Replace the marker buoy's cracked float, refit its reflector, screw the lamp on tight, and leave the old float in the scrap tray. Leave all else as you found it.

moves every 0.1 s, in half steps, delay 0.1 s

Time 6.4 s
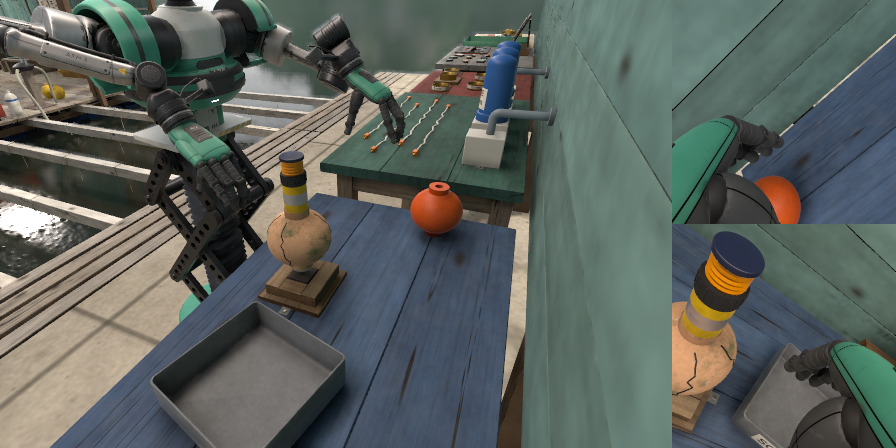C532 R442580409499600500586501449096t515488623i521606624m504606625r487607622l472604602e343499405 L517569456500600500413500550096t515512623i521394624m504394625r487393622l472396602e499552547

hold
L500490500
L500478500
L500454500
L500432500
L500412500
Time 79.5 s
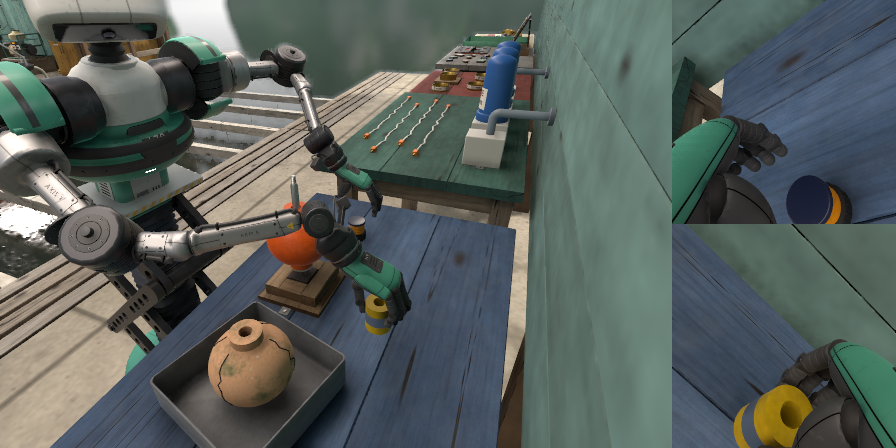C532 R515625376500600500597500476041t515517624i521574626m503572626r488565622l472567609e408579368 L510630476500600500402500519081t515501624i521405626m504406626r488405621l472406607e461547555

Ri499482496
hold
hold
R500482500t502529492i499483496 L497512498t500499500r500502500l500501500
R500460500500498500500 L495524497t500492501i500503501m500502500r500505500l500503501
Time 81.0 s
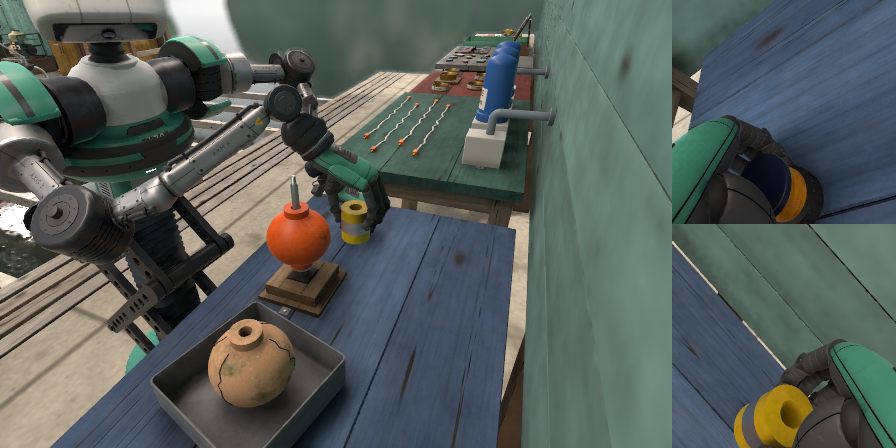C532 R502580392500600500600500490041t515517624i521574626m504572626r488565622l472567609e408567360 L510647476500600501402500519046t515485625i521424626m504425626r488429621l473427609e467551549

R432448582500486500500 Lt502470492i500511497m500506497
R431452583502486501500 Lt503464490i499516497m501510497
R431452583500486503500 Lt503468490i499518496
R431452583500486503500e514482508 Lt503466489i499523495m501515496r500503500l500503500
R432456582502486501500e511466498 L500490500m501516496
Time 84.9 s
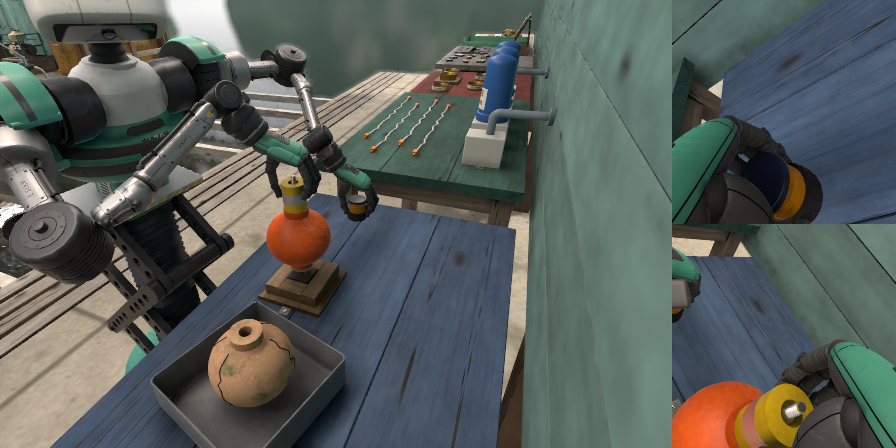C532 R475587423502600501600498509045t515515625i522577626m504574626r488567622l472569609e402572356 L510630475500600501402500519042t515481624i521423625m504424626r488431621l473428609e461548555

R500486500t500495500i499505500m500508500r500508500l500508500 L499482502500498500500
R500468500t500491500i499510500m500512500r500515500l500519500 L500464500500494500500
R500440500t500488500i500515500m500516500r500522500l499521499 L500438497500486500500
R498420496t500489500i500513500m500513500r500518500l501516497e520458500 L498416496500480500500
R491422474i500507500r500512499l501507498 L494400491501472498500
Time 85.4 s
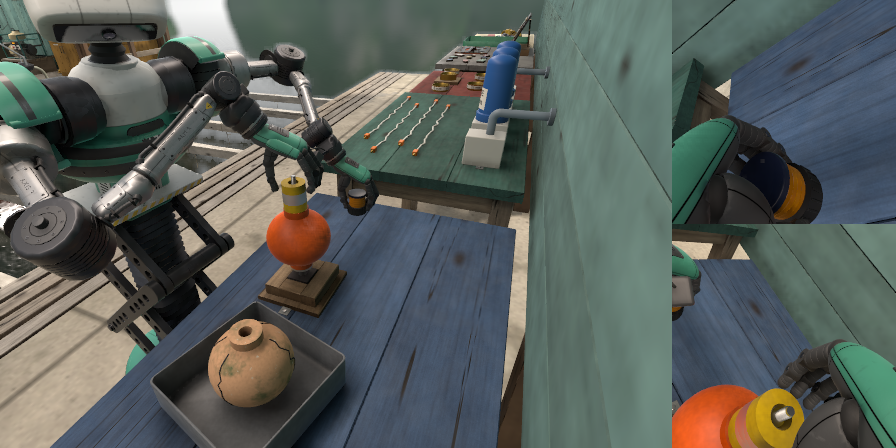C532 R475579423502600501600498509070t515504624i521590626m504589626r488587622l471590609e405567357 L510621475500600500401500513042t515481624i521423625m504424626r488431621l473428609e460546556

R484442447l501504499 L489394485501466498500
R475476418 L481396472500460500500
R471504403500502500500 L474400457500452500500
R468520396499502502500 L466410444502446501500e570456415
R471522396 L461418438502440501500e573448395
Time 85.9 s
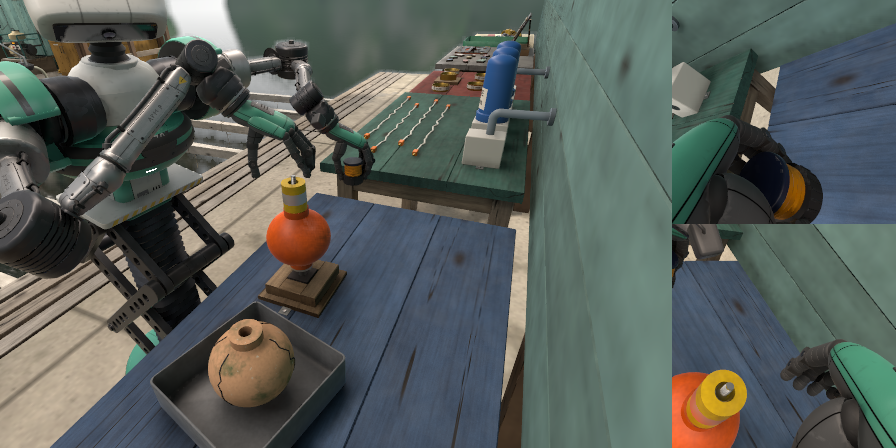C532 R471571408502600501600498508080t515499624i521595626m503594626r488595621l473594607e397565349 L506598470500600500401500483042t515481624i521423625m504424626r488431621l473428609e466542550

R470522397 L456430431502438501500e567446376
R470524397499500502500 L450442425502436501500e555440365
R470520397 L449448420501436498500e534426362
R470520397499500502500 L449450420501436498500e513414364
R471522403 L448456421502436501500e494414368
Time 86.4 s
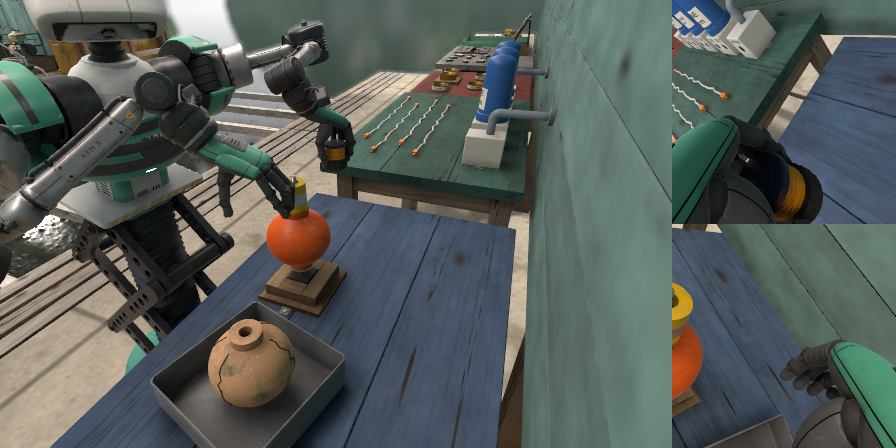C532 R463576382501600501600499508080t515499624i521595626m503594626r488595621l473594607e374567339 L495581453500600500424500435042t515481624i521423625m504424626r488431621l473428609e480527521

R475518411499502502500 L448456421500436500500e478420376
R480512432 L448456421500436500500e463424383
R485510455 L448458421500436500500e448426387
R493504478 L450462425500438500500e415406388
L456470431500444500500e390402392
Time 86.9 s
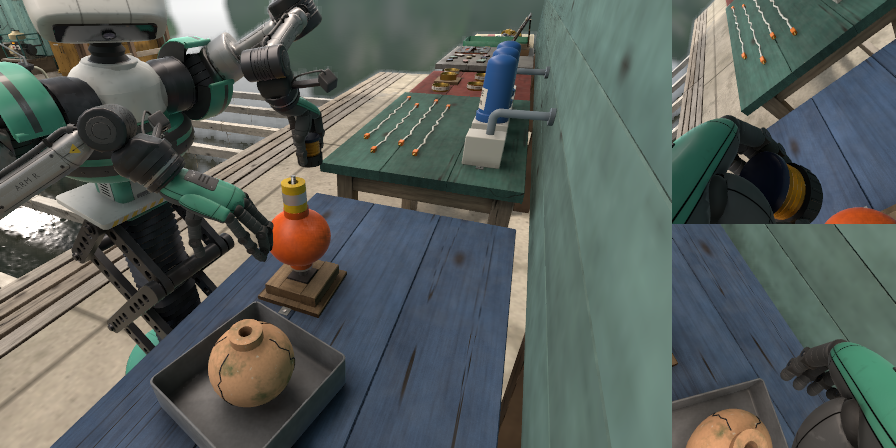C532 R457581362500600500600500508080t515499624i521595626m503594626r488595621l473594607e359566336 L481570431500600501475501403042t515481624i521423625m504424626r488431621l473428609e470503484

L470490452498460499500e409434421
R499498502 L485512472497478500500e448472456
L497518493497492500500e482494480
hold
L502500501
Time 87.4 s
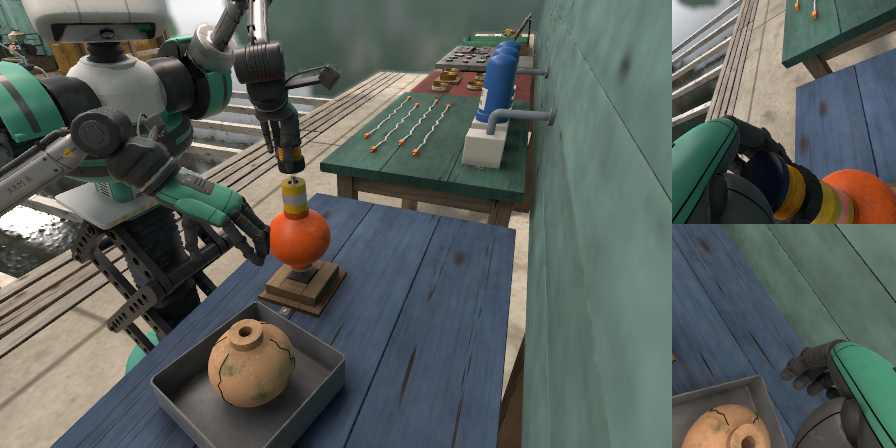C532 R457581361500600500600500507080t515499624i521595626m503594626r488595621l473594607e359566336 L475570422500600501499501400042t515481624i521423625m504424626r488431621l473428609e457494472

hold
Lm501515495
hold
L499500502
hold
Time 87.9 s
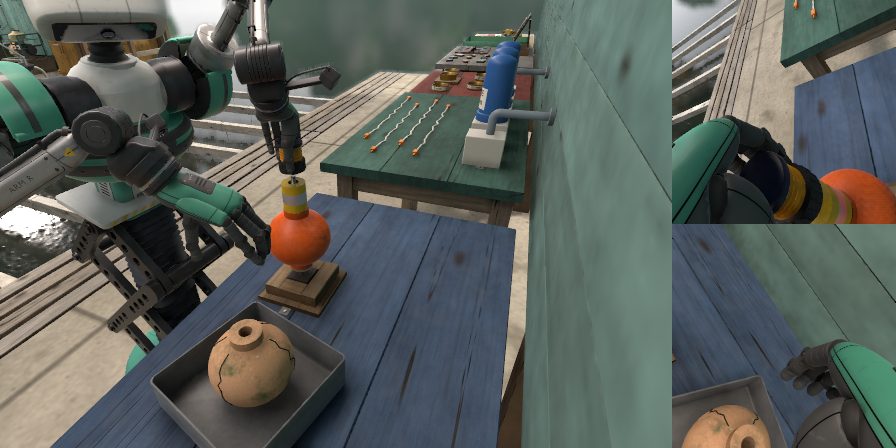C532 R457581361500600500600500507080t515499624i521595626m503594626r488595621l473594607e359566336 L475570422500600500499500400042t515481624i521423625m504424626r488431621l473428609e457494472

L499500502
hold
hold
L498506503
L496512502e495498497
L496514502e495498494
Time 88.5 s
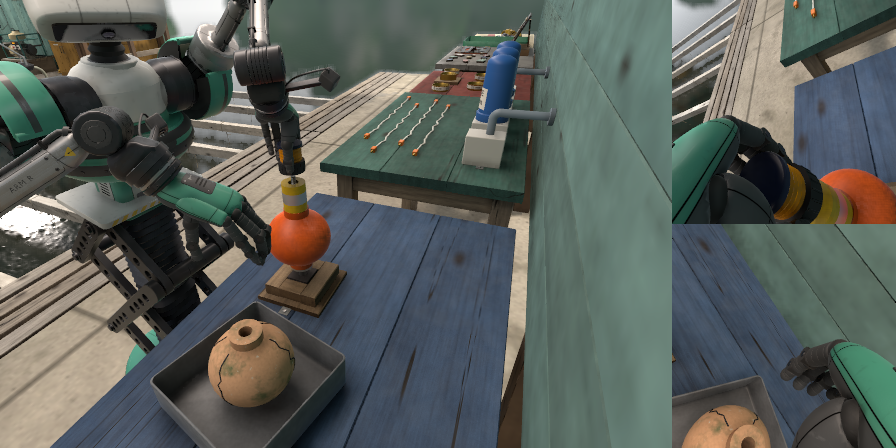C532 R457581361500600500600500507080t515499624i521595626m503594626r488595621l473594607e359566336 L475571422500600500499500400042t515481624i521423625m504424626r488431621l473428609e457494472

L497512500e495500494
L499514502e499502494
L500514500e499504494
L500514500e499502494
L499514502
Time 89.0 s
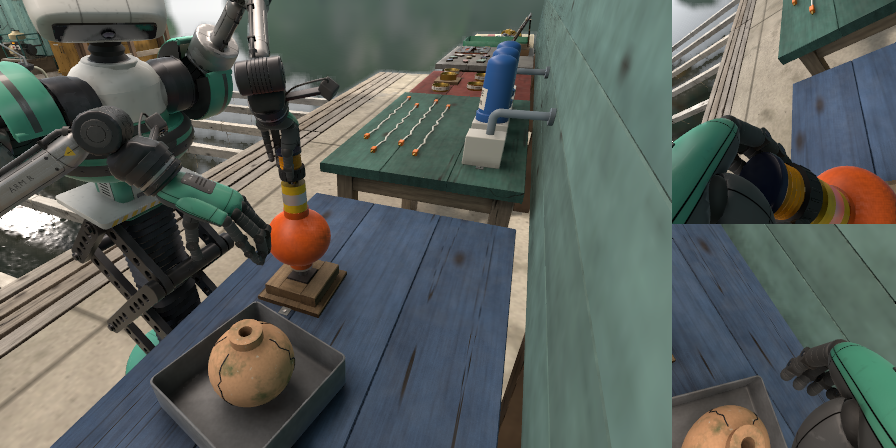C532 R457581361500600500600500507080t515499624i521595626m503594626r488595621l473594607e359566336 L475575422500600500499500400042t515481624i521423625m504424626r488431621l473428609e456494471

L499508502
hold
hold
hold
L498504499502526501500t501473493i500516497m501511497e513506509
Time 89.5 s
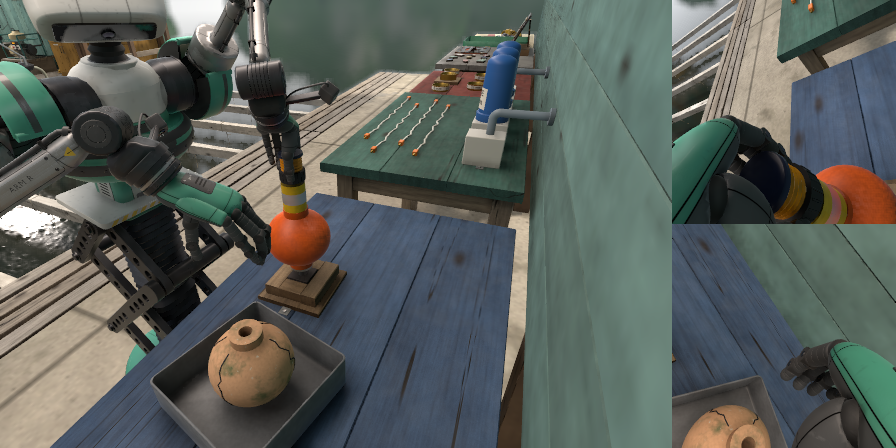C532 R457581361500600500600500507080t515499624i521595626m503594626r488595621l473594607e359566336 L475575422501600500499500400042t515481624i521423625m504424625r488431621l473428609e456494471

L497504500502554501500t500491498i500505499m500504499
L497504500502584501500t499500500i499500500m500500501e516496533
L497504500502604501500i499500500m500501500e518494547
L496504499500616503500t499496500i500501500r500497500l500497500e535504564
L496500499499620502500t500489499i501505500m501503499r500498500l500498500
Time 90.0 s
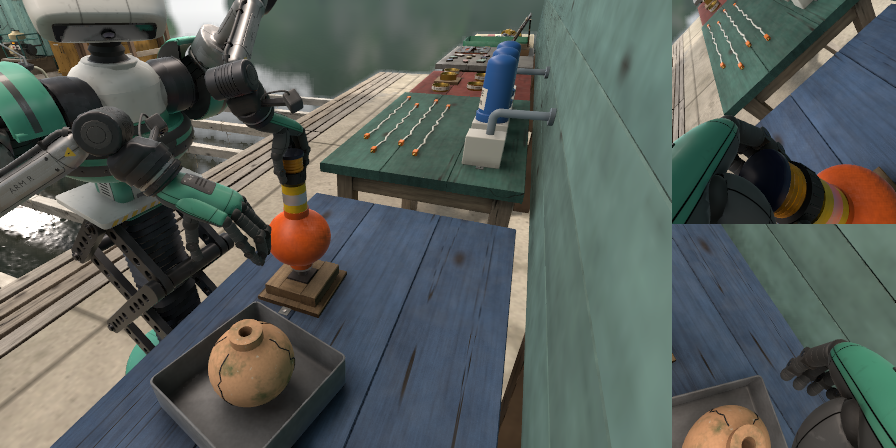C532 R457581361500600500600500507080t515499624i521595626m503594626r488595621l473594607e359566336 L475576423500600501441501419046t516483624i520421625m503424626r488431621l473428609e459494477

L496500499499618502500t501481497i500510499m501505499
L497500500500618500500t501475494i500515498m501508498
L497500500500618500500t501477495
L497500500499618502500t501479495i500514498e524526618
L496502502499618502500t501481496m500508498
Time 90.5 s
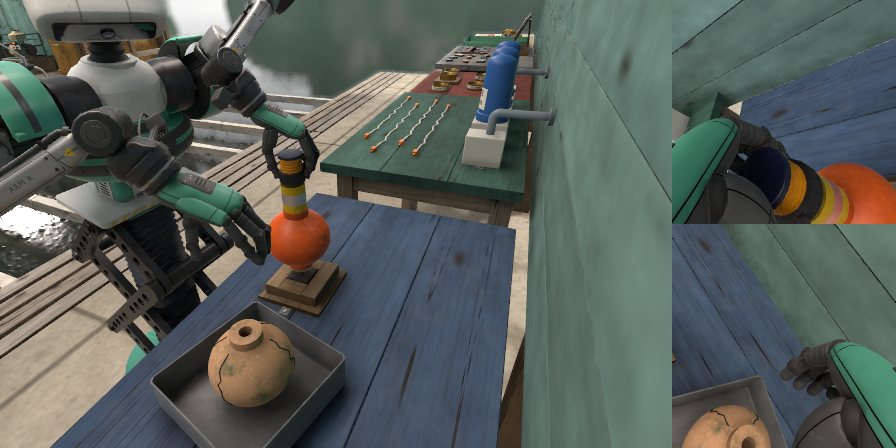C532 R457581361500600500600500507080t515499624i521595626m503594626r488595621l473594607e359566336 L474576423500600501400500509043t516479624i521421626m504423626r488429621l473426609e466495499

L496502502499616502500t501483496i499511498m500507498e518556619
L498502503500612503500t501484497
L498500503500606503500t501485497
L499500502500600503500t501484497i500512499
L500500500499596502500t501483496e520574541
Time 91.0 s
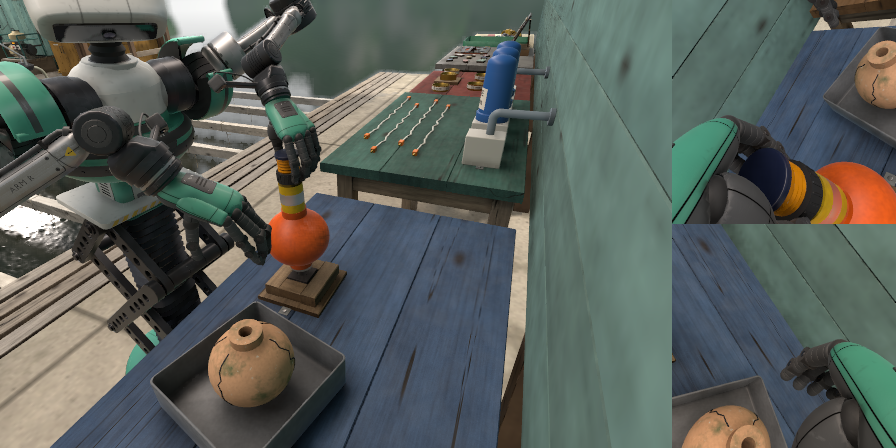C532 R457581361500600500600500507080t515499624i521595626m503594626r488595621l473594607e359566336 L474576423501600501452499588043t516480624i521421625m503423625r488429621l473426609e471509526

L500500500499596502500e528584520
L502500501499598502500e533590499
L503502502502602501500
L502500501500608500500
L500500500500616500500
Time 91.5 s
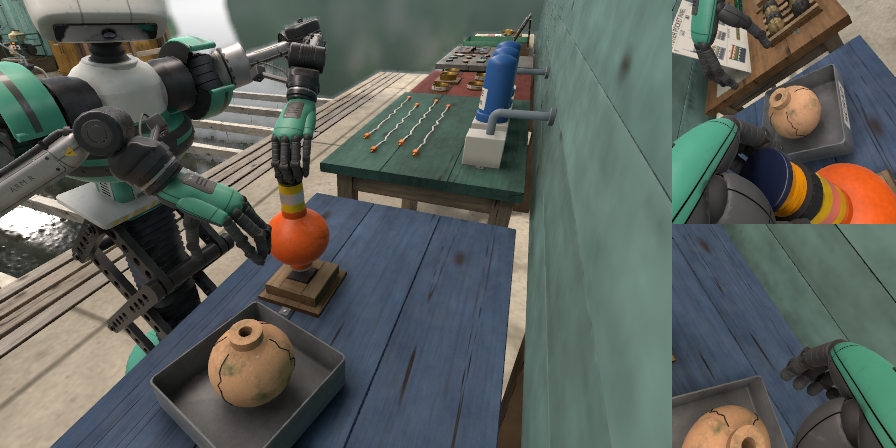C532 R457581361500600500600500507080t515499624i521595626m503594626r488595621l473594607e359566336 L475576424501600501543499590043t515481624i521421625m503424625r488429621l473426609e479529527

L498500499499618502500
L501500498502620501500
L501500498502618501500e516504391
L501500498500618500500
L500498500500618500500e498488393
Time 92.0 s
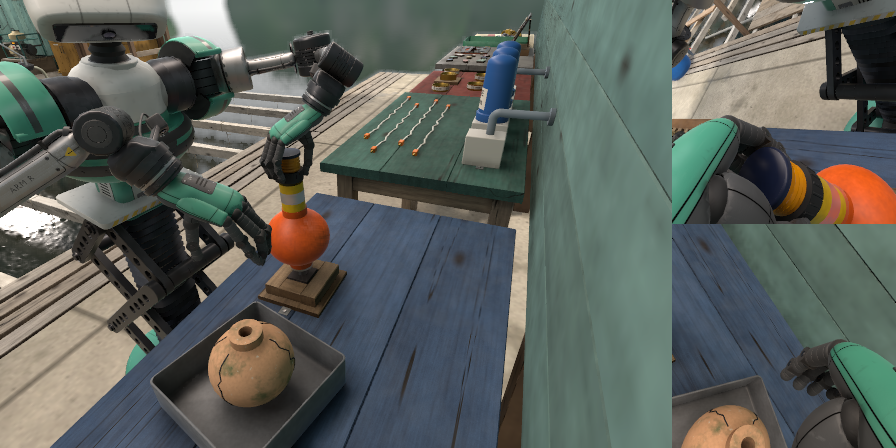C532 R457581361500600500600500507080t515499624i521595626m503594626r488595621l473594607e359566336 L475576423500600500598500520043t515480624i521421626m503423625r488429621l473426609e484534507

L500498500500618500500
L500498500501618498500t502482496e483470407
L500500500501616498500t502485497i500509499m500505499e473440424
Re500502500 L500498500501600498500t501494500i500504500m500502500e467424442
L500498500501576498500t499500500i500499500m500499500e469434461
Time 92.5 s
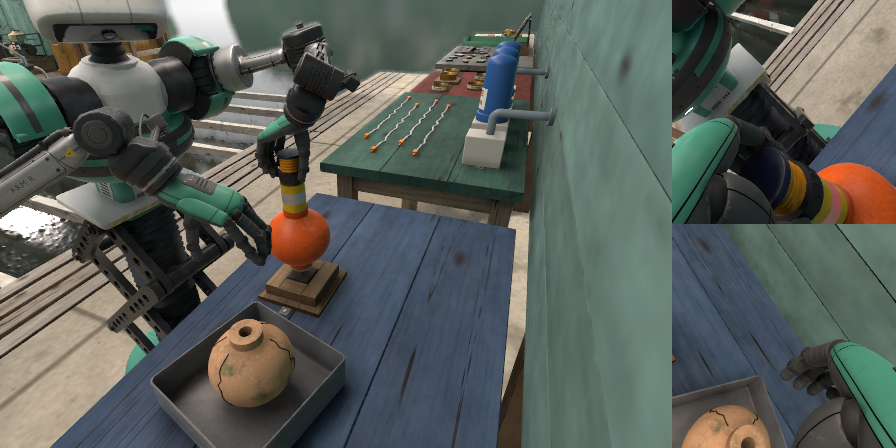C532 R457581361500600500600500507080t515499624i521595626m503594626r488595621l473594607e359566336 L475576423500600500563500422044t516481624i521421626m503423625r488429621l473426609e479524482

L500498503501544498500t499501500i500499500m500498500r500498500l500498500
L500500503501518498500t499501500i500498500m500498500r500497500l500497500
Lt499501500i500497500m500497500r500497500l500497500
Lt500504500i500495500m500495500r500494500l500494500
L500498500500500500500t500509499i500494500m501493500r500489500l500489500
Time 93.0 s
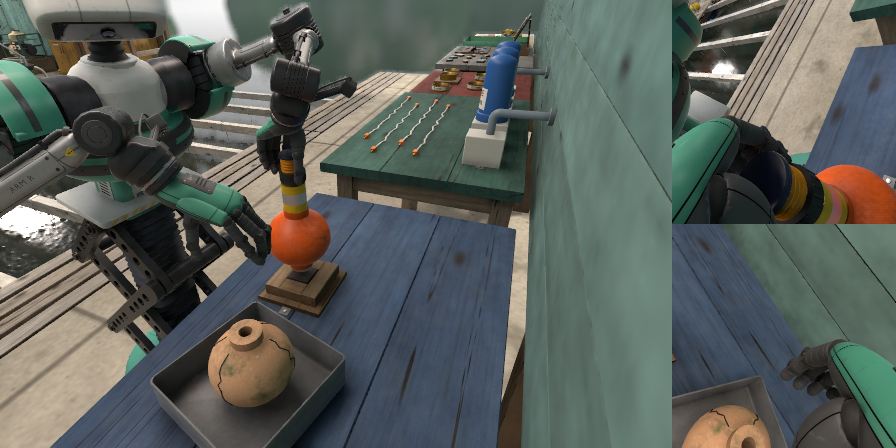C532 R457581361500600500600500507080t515499624i521595626m503594626r488595621l473594607e359566336 L475576423500600501546500411053t516486625i521417626m503419625r488424621l473422609e477519479

Lt499509499i500497500m501495500r500490500l500490500
Lt500504500
L500500500500498500500t500501500m500498500r500497500l500498500
L500500500500478500500t500501500i500499500m500498500r500497500l500498500
L499500502500452500500t500501500e505500521
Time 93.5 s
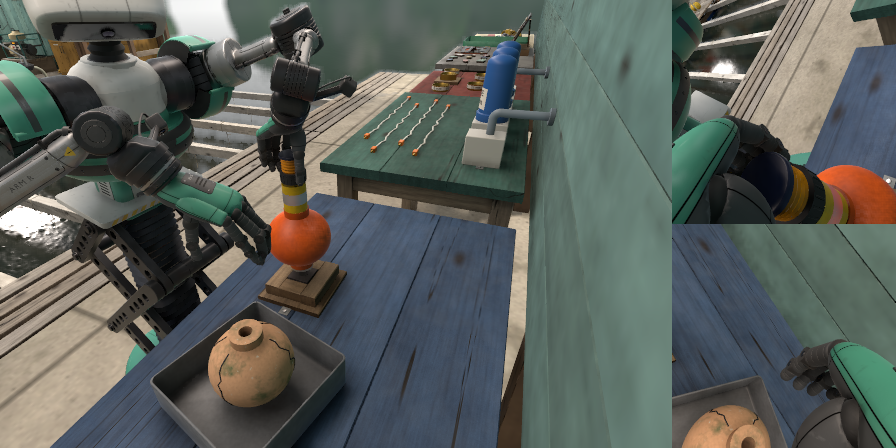C532 R457581361500600500600500507080t515499624i521595626m503594626r488595621l473594607e359566336 L475576423500600501550501414065t515493624i521414626m504413625r487413621l472411609e477520479

L498500503498420499500
L498500503498396499500e515500555
L498498503500384500500
L498498503500382500500
L496500502497382500500
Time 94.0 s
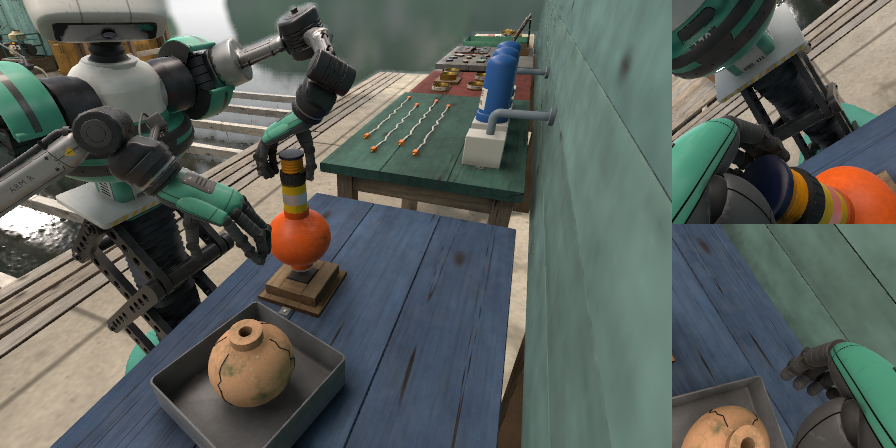C532 R457581361500600500600500507080t515499624i521595626m503594626r488595621l473594607e359566336 L474576423501600501598500482066t515494624i521413626m504413625r487412621l473412609e481520494

L497498500498382499500
L497498500498382499500e491494606
L496498499498382499500e478482603
L496498499498382499500
L497498498498384499500e468480586
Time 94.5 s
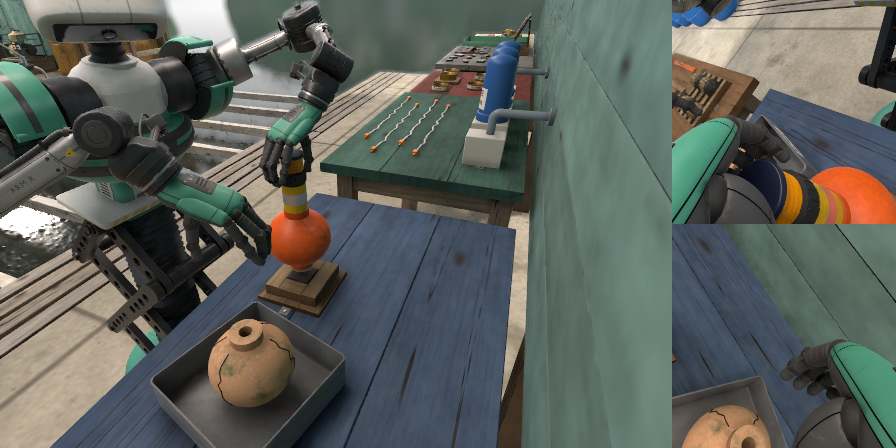C532 R457581361500600500600500507080t515499624i521595626m503594626r488595621l473594607e359566336 L474576423500600502566498575066t515494624i521413626m504413625r487412621l473412609e478518519

L497498498496392499500
L497498498497400498500
L498498499498408499500e454426514
L500498497498414499500e454420492
L500498497498418499500e467442484
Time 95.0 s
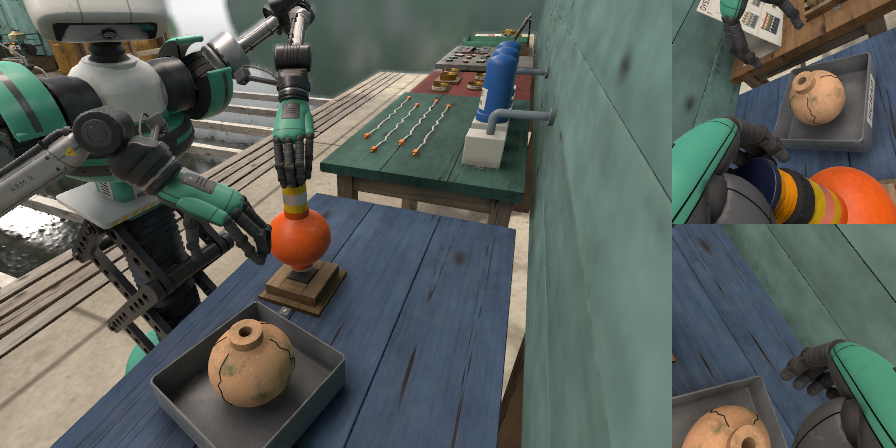C532 R457581361500600500600500507080t515499624i521595626m503594626r488595621l473594607e359566336 L474576422500600501486499599066t515494624i521413626m504413625r487412621l473412609e468505527

L498500499501418498500e487470476
L501500498501414498500e507492466
L502500497501408498500e522504452
L502500497498396499500e525502427
L502500497498388499500
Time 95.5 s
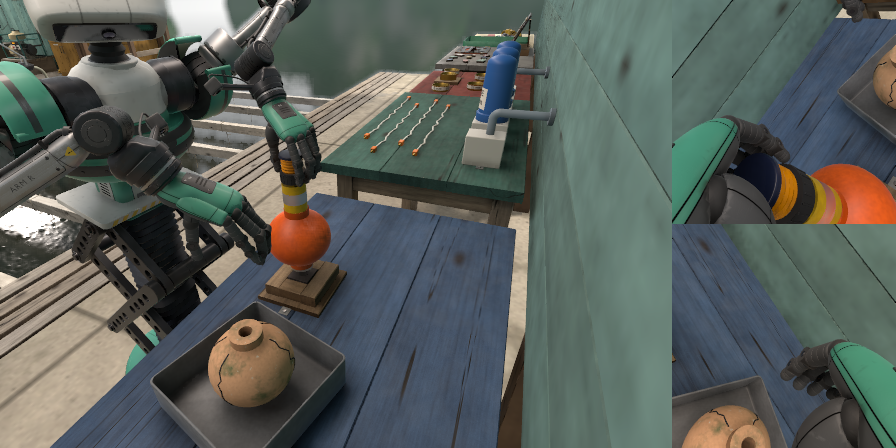C532 R457581361500600500600500507080t515499624i521595626m503594626r488595621l473594607e359566336 L474576422500600501427499568066t515494624i521413626m504413625r487412621l473412609e468502521

L502498497500382497500
L501500498501382498500e479466377
L501498498501382498500
L502500501502382501500e479494394
L502500501502380501500
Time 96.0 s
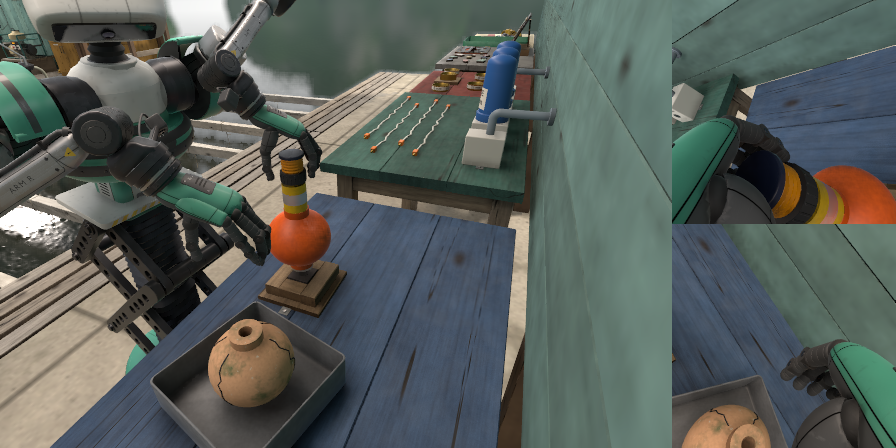C532 R457581361500600500600500507080t515499624i521595626m503594626r488595621l473594607e359566336 L475576422501600500407500464066t515494624i521413626m504413625r487412621l473412609e466496490

L500500503500380500500e488514420
L500500503500382500500e486512434
L500500503500386500500t500497500i500501500m500502500r500503500l500500499
L500500503502402501500t500491500i500506500m500508500r500508500l500505500e480502456
L499502504502424501500t500487500i500510500m500512500r500512500l500509500e451474458
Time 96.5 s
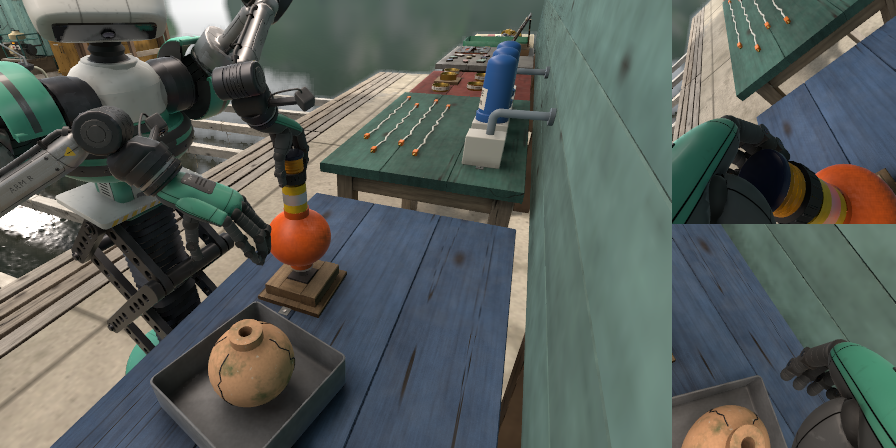C532 R457581361500600500600500507080t515499624i521595626m503594626r488595621l473594607e359566336 L475576422500600500472501404064t515492624i521414626m504414625r487414621l473413610e464499476

L503498502498456499500i500511500m500510500r500506500l499506499e450468470
L504498501498484499500t500497500i500505500r500505500
L503500502500520500500t501497499i500503499m500502499r500505500l500504499e509504509
L503500500499550502500t502483497i499509498m500505498r500505500
L501500498500580503500t503469492i499516497m500508498e514494532
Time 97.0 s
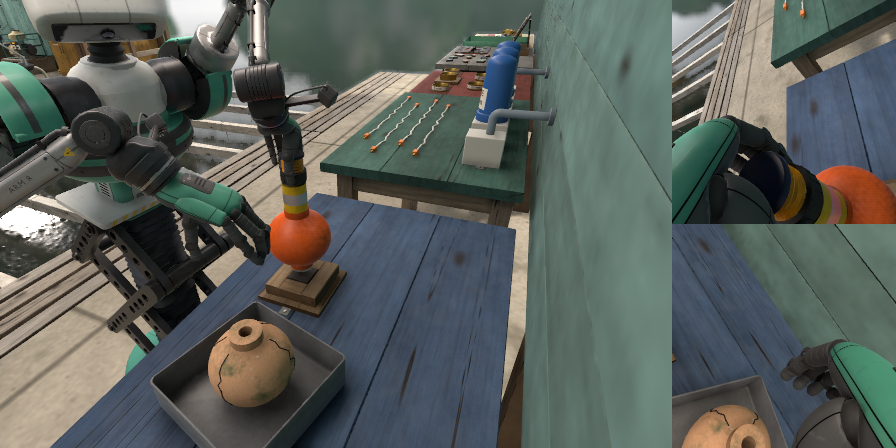C532 R457581361500600500600500507080t515499624i521595626m503594626r488595621l473594607e359566336 L476576423500600500484500401045t515483624i521423625m504424625r487427621l473425609e458495472

L498498499500602500500t503466490i499518496m500509498e521494547
L498500499500616500500t502467491i500519496m501511498r500501500l500501500e535504564
L498500499500618500500t502471493i500518497m501511498r500503500l500503500
L498498499500616500500t501476494i500516497m501510498
L497500498500616500500t501481496i499513498m501508498
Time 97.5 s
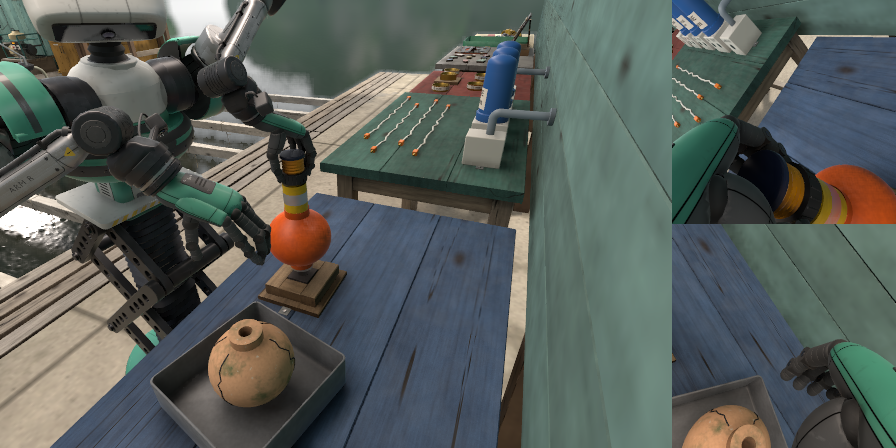C532 R457581361500600500600500507080t515499624i521595626m503594626r488595621l473594607e359566336 L475576422500600501414500448043t515481624i521423625m504424626r488430621l473427609e463495484

L497500498499618502500t501486497i499511498m501506498e522510604
L496500499500618503500t501489498i500509499m500506499
L496500499502616501500t501490499i500508499
L496500502500616500500t500488498i500509499e521554616
L496500502499612502500t500486498
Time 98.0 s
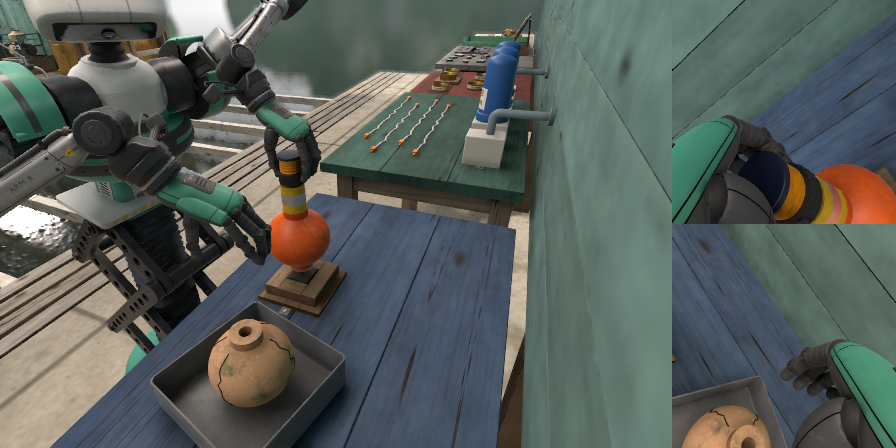C532 R457581361500600500600500507080t515499624i521595626m503594626r488595621l473594607e359566336 L475576422500600501417500555044t515483624i521423625m503424626r488431621l473428609e470502515

L497500505500606503500
L498500503500600503500
L499500502499598502500e517570542
L500500500499596502500e527584521
L499500502500598500500e533594502
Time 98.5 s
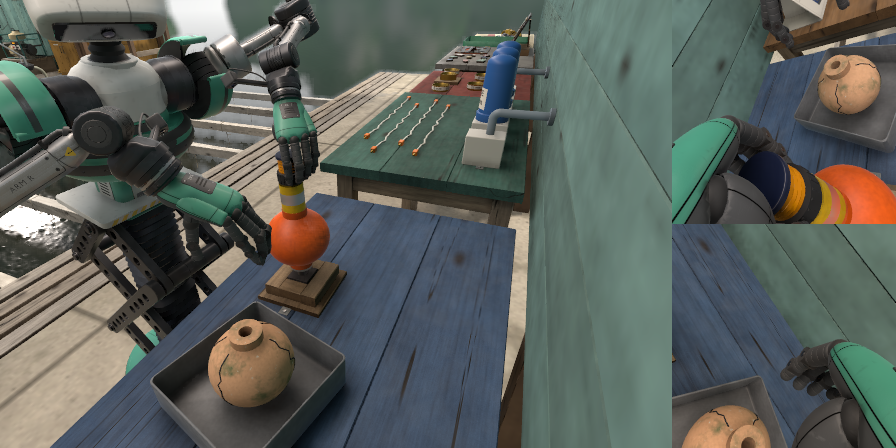C532 R457581361500600500600500507080t515499624i521595626m503594626r488595621l473594607e359566336 L474576422500600500481500598044t514483624i521423625m503424626r488431621l473428609e473515529

L500500503500602500500
L500500503500608500500t502487498m501505499
L499498502502614501500
L499498502502618501500t501487498i500508499
L500498500499620502500
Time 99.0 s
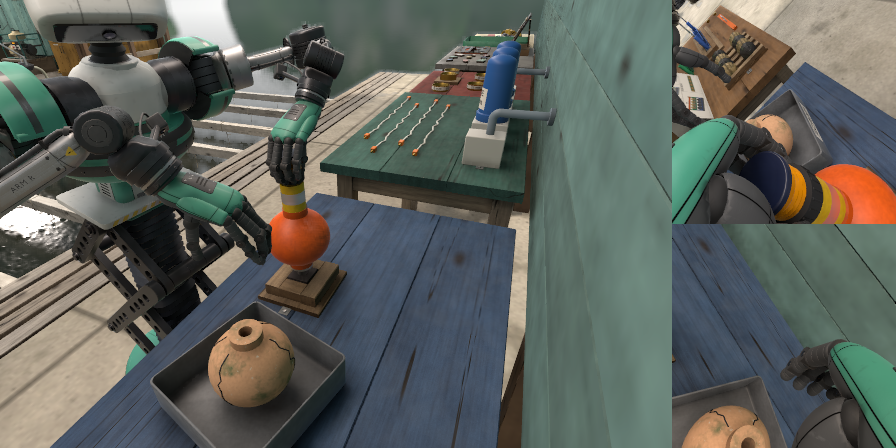C532 R457581361500600500600500507080t515499624i521595626m503594626r488595621l473594607e359566336 L475576423500600501574499567044t515483624i521423626m504424626r488431621l473428609e482532518

L502498501499620502500e516508398
L502498501500618500500
L502498501501618498500e499488391
L502498501501618498500e492484398
L503498500501618498500e483470410
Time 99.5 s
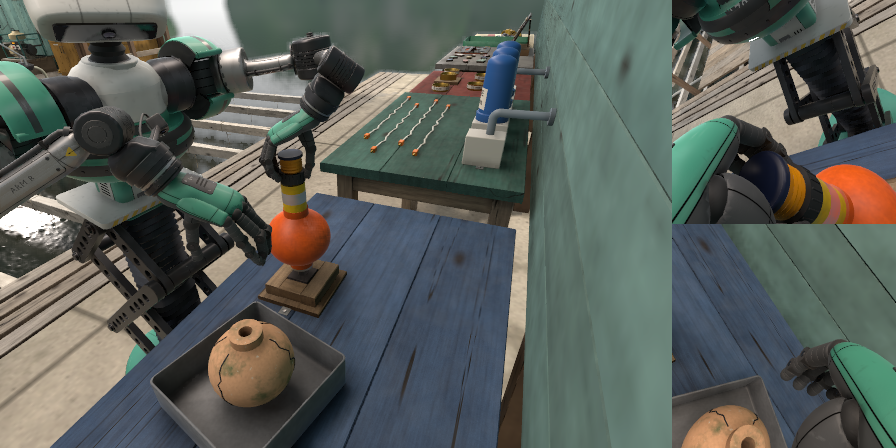C532 R457581361500600500600500507080t515499624i521595626m503594626r488595621l473594607e359566336 L475576423499600500598501481044t515483624i522423626m504424626r488431621l473428609e484534498

L503498500501616498500t500490498i499506499m500504499e474444423
Re500504500 L502498501502602497500t500496500i500503500m500502500e467428440
L502496501502580497500t500501500i500499500m500499500e469432458
L502496501501548498500r500499500l500499500
L502498501501520498500t500501500i500498500m500498500r500497500l500497500e489478492
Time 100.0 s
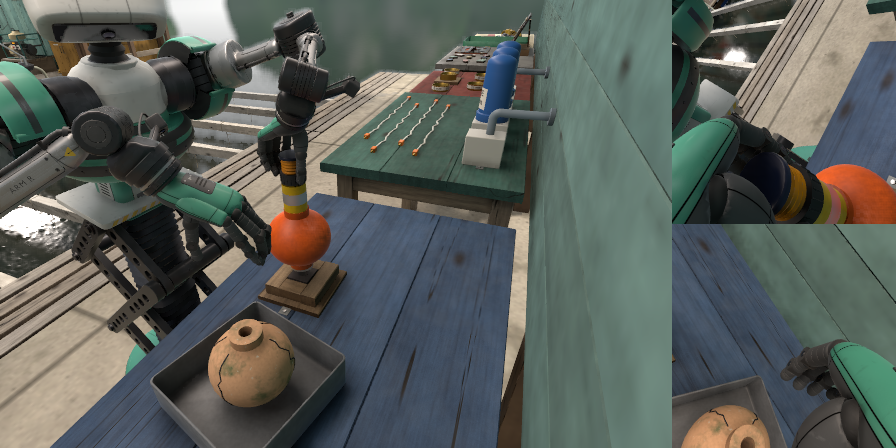C532 R457581361500600500600500507080t515499624i521595626m503594626r488595621l473594607e359566336 L475576423499600500548501412047t515485625i521422626m504423626r488430621l473428609e477520480

Lt500502500i500498500m500497500r500496500l500496500
L502500501t500504500i500496500m500495500r500494500l500494500
Lt500507500i500493500m500492500r500487500l500488500
Lt500505500i500495500r500488500l500489500
hold
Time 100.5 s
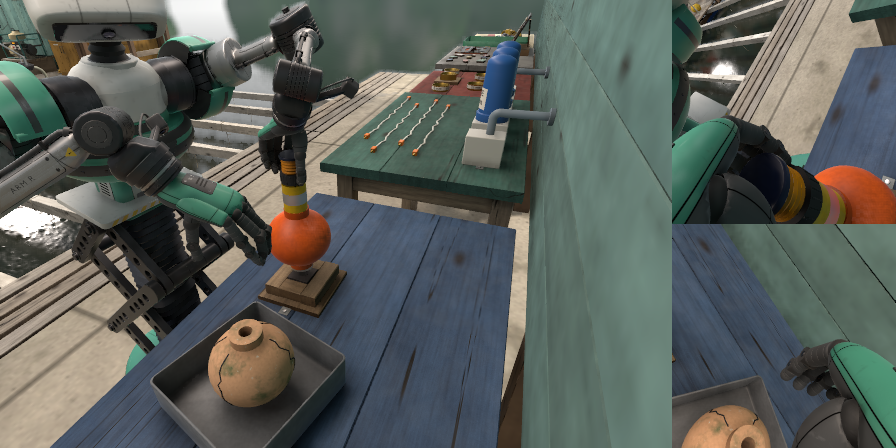C532 R457581361500600500600500507080t515499624i521595626m503594626r488595621l473594607e359566336 L476576423500600501546501411060t515491625i521416626m504416626r487419622l473416610e477519479

L500500500500498500500l500498500
L500500500500480500500t500502500i500498500m500498500r500497500l500498500
L499500502498454499500l500498500
L499498502498424499500e510502537
L499500504498400499500
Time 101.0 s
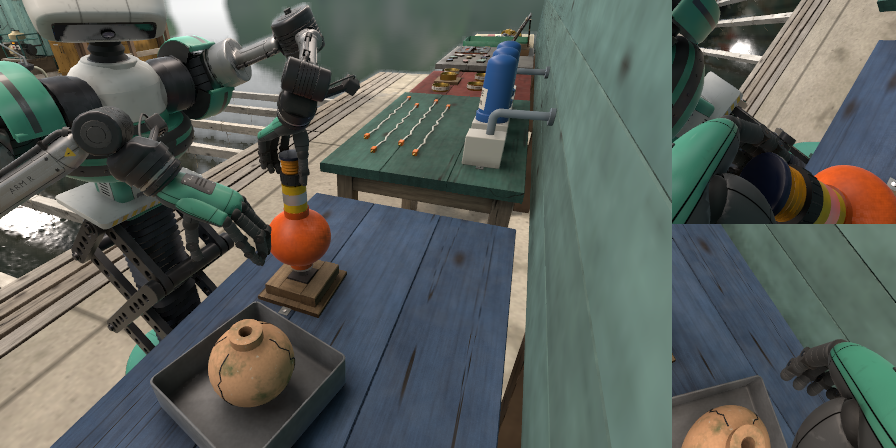C532 R457581361500600500600500507080t515499624i521595626m503594626r488595621l473594607e359566336 L475576423501600500564500423065t515493625i521413626m504413626r487412621l473411609e478520481

L499498504500386500500e515500572
L498500503499382502500
L497498500499382502500
L496500499498382499500
L494498501498382499500
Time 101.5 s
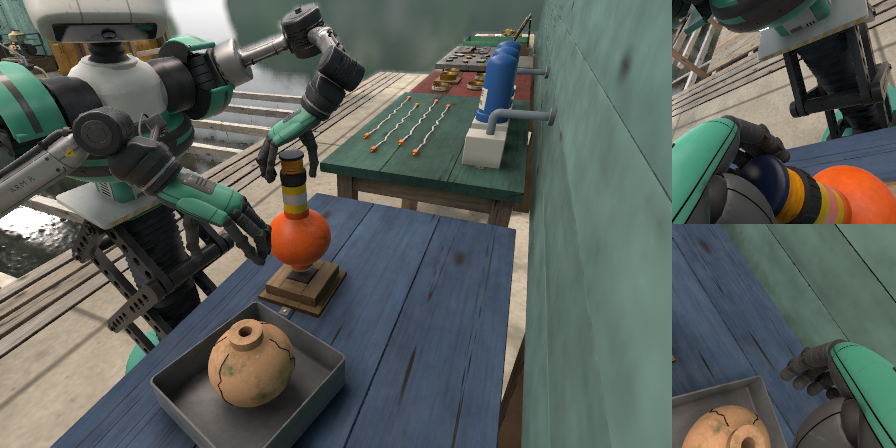C532 R457581361500600500600500507080t515499624i521595626m503594626r488595621l473594607e359566336 L475576423501600501598499521066t515493625i521413626m504413626r487412621l473412609e481520504

L494498501498382499500
L497498500498382499500
L498500499498382499500
L497498498497390500500
L497498498497398498500
